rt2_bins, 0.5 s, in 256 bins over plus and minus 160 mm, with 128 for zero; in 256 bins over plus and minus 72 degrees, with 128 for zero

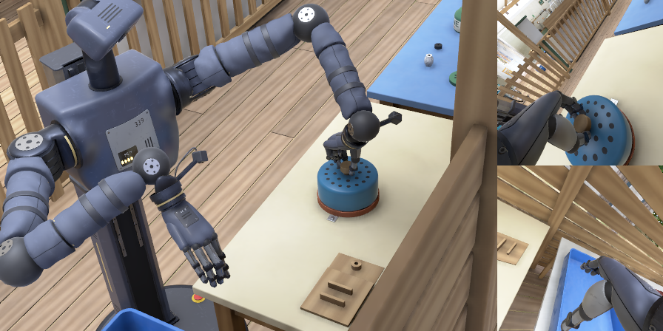R 534 -113 255, 0 0 -100, 100 0 0, 96, tips 15 -12 123, 21 106 124, 4 106 125, -13 107 122, -28 104 102. L 408 431 106, -1 0 -100, 96 -27 0, 27, tips 16 -25 124, 24 -68 125, 5 -67 125, -11 -43 56, -22 -41 51. Base. Camera 1453 -654 1290, -64 47 -61, 65 75 -11

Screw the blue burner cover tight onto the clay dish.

0 128 128 128 128 128 128 0 128 128 128 128 128 128 128 128 128 128 128 128 128 128 128 127 128 128 128 128 158 157 128 145 131 129 116 130 128 117 130 128 129 129 128 128 128 128 128 128
